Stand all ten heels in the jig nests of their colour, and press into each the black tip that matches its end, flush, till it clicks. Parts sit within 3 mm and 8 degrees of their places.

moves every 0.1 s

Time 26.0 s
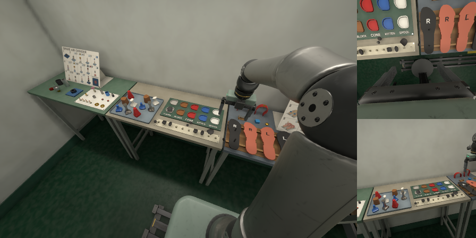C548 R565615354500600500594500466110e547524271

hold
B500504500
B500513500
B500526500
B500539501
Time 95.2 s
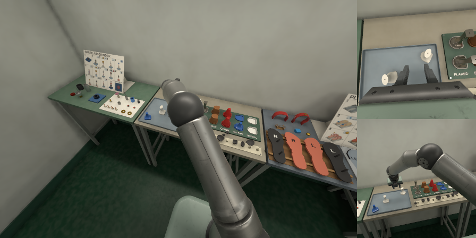C548 R496649419518588545594498466040e503563311

R443502503496495503500
R447503502496496503500
R459506501497497502500
R474508502498497502500
R487505501
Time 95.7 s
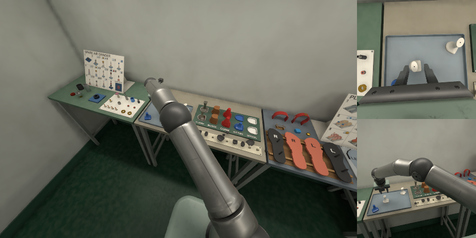C548 R471652420511591540596500473040e497575315

hold
hold
hold
R501509502
R501519503499499499500
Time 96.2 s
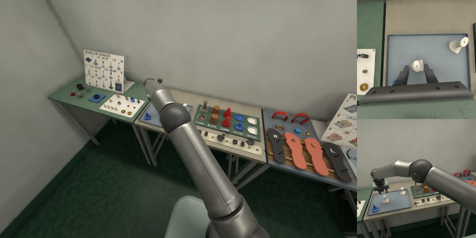C548 R470654420511591540596501473040e497577316

R501522504
R501520503
R501518503
R501515502
R500508501
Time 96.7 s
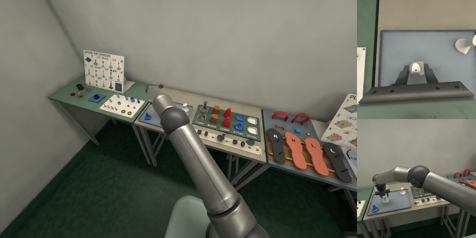C548 R471664422511592539597499474040e497584319

R500502500500500500460
hold
hold
hold
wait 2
R499495500
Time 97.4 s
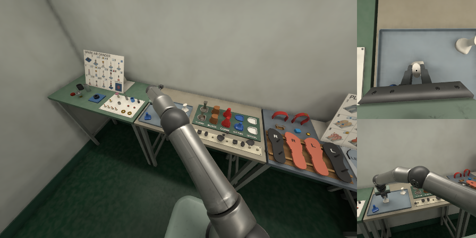C548 R471665422511592539597499474020e497584319

R501488500
R510479499
R521472497
R533465495500501500500
R542463494
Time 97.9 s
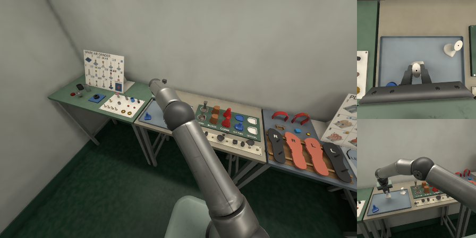C548 R479652421511591539596499474020e501572316

R550466493500501500500
R553473492500501500500
R557481492499501500500
R559488492499502500500
R560495492
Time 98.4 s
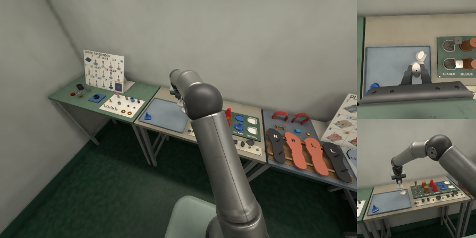C548 R509639416512592538596500472020e516554310

R561499491
R561500491500501500500
R560500492
R560500492500501499500
R561501492
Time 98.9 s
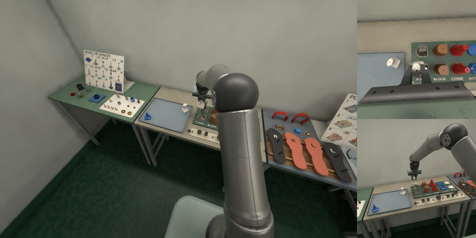C548 R542639411513591538595499470020e533546307

R561501491500501500500
R561501492
R561500492500502500500
R561501491
R560501491
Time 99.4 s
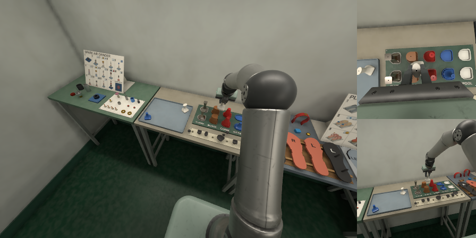C548 R576639406513591538595499468020e550544305

R561501492500501500500
R561502492
R560505492500501500500
R559511492
R556518492500501500500
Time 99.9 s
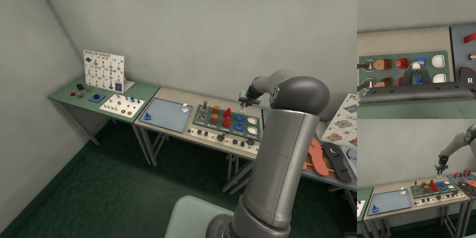C548 R610642401514592538594500467020e569548305

R552526492
R546531494500501499500
R534528496
R520521497501501500500
R509511498
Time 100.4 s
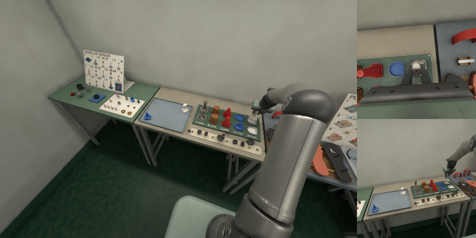C548 R631656397515591538594499465020e583558307

hold
hold
hold
R500506500499500500500
R500513500498500499500
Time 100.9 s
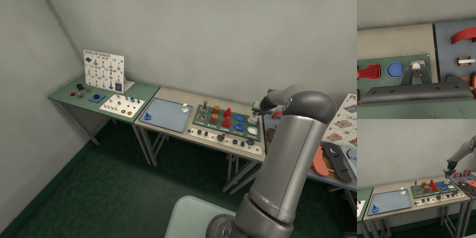C548 R632658397515592537594499465020e583559308

R500515500
R499512500
R500506500
R500502500
hold
hold
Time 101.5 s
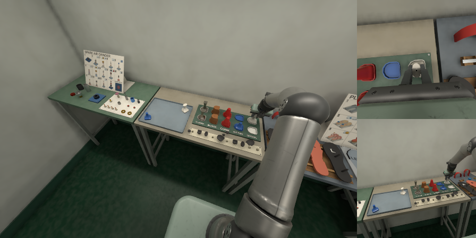C548 R632663397516592536594498465020e584562309

R500501500500499500515
hold
R500500500
hold
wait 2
R499486500
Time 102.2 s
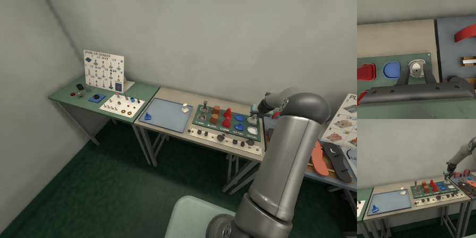C548 R632663397515592537594498466035e584562309

R497471500500499500500
R484461501499497500500
R469461502498496501500
R454470502498496501500
R446483502498496500500
